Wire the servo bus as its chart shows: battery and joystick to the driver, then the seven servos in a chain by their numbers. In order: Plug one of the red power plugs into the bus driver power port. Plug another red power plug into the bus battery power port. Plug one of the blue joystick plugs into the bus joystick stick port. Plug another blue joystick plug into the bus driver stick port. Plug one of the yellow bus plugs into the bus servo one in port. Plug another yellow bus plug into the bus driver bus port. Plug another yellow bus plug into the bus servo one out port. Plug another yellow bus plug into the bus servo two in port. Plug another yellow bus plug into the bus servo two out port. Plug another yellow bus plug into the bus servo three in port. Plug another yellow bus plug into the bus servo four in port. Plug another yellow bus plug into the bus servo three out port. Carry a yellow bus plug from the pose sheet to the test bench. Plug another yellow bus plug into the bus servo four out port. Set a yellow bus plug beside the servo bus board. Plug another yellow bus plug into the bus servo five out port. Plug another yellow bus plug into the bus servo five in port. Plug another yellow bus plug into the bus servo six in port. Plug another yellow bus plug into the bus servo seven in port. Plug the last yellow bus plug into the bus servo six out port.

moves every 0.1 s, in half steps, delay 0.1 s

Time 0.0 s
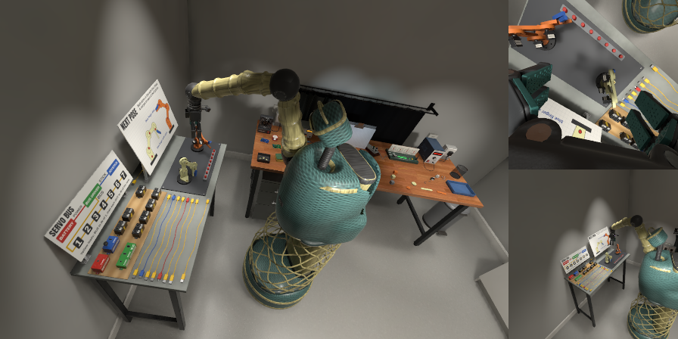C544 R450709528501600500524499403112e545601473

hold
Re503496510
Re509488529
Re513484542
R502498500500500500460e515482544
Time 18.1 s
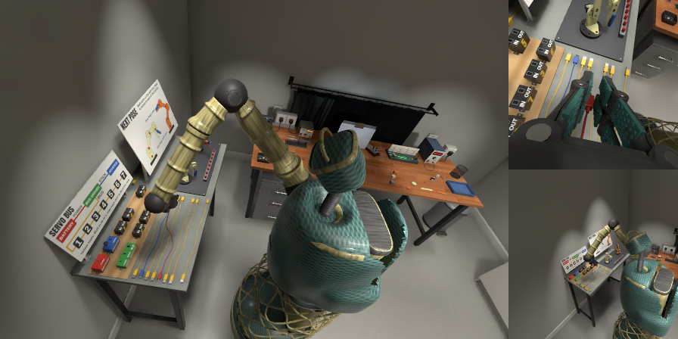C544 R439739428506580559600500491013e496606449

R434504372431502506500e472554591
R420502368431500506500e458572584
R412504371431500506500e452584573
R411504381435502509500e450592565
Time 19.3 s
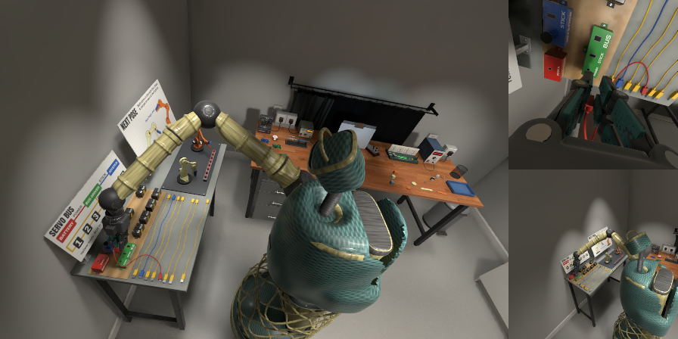C544 R396751377499597475600499491013e472645470

R494562497e483532490
R500542500e491520495
R502520502
R502508500
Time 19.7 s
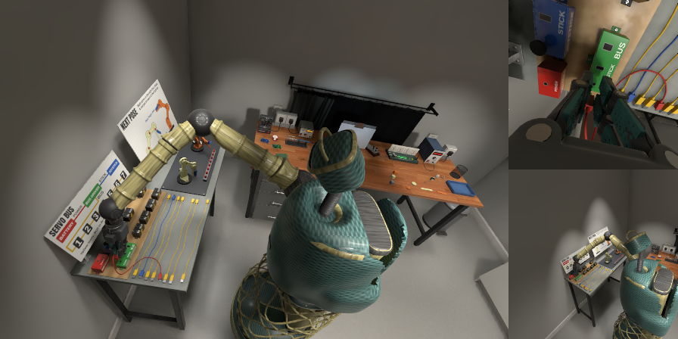C544 R393764377498597475600499491013e467652467

hold
hold
hold
R502504502
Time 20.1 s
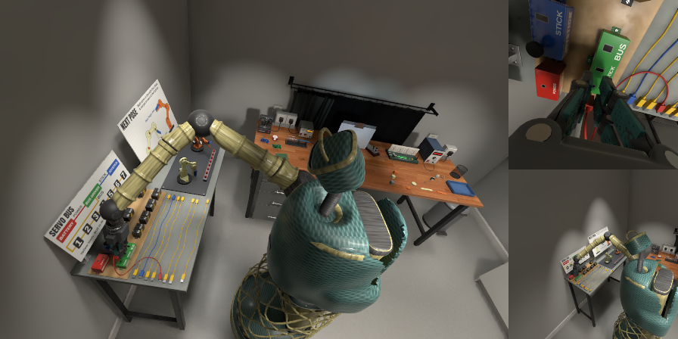C544 R393765377498597475600499491013e467653467

R502506502
R504508502500500502500
R504508502
R504508500
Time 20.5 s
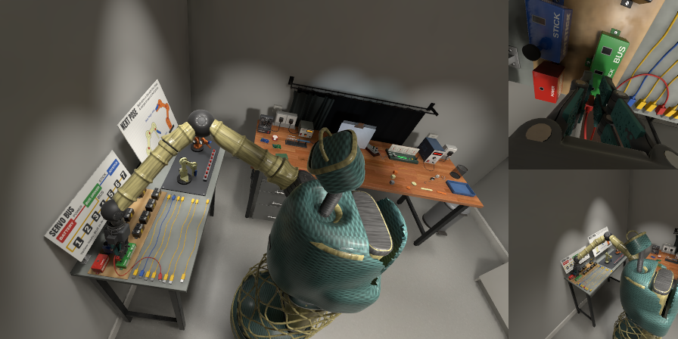C544 R394767377498597475600500491013e467653467

R504508500
R502508500
R500506500
R500504500
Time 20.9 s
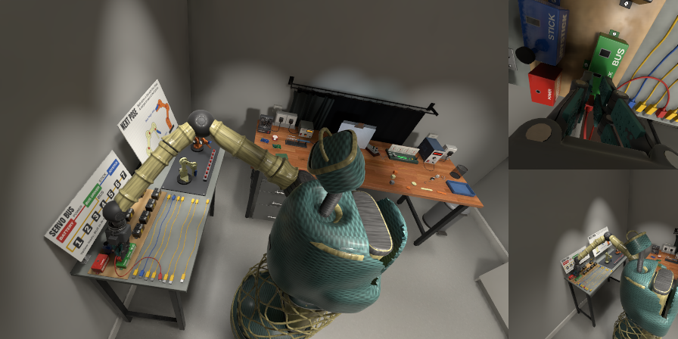C544 R394768377497597475600500491013e467654467

R500504500
R502506500
R502506500
R500508500
